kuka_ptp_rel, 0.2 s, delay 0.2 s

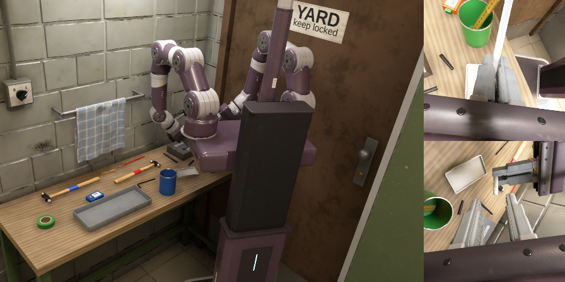R joints -15 18 51 101 95 43 -77, 344 43 243, 1 70 -71, 0 71 70, 32. L joints 20 41 41 99 71 45 -1, 339 131 169, 0 -71 -70, -100 0 0, 8. Torso joints 866. Base. Camera -1143 556 1011, 84 -29 -47, -27 -96 11

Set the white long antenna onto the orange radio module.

R: PTP_REL {A1 -2.55, A2 1.92, A3 1.80, A4 -2.68, A5 3.79, A6 0.11, A7 -1.69}
R: GRIP(17.9)
L: PTP_REL {A1 -0.03, A2 -0.04, A3 0.02, A4 0.03, A5 0.05, A6 -0.02, A7 -0.03}
L: GRIP(0.0)
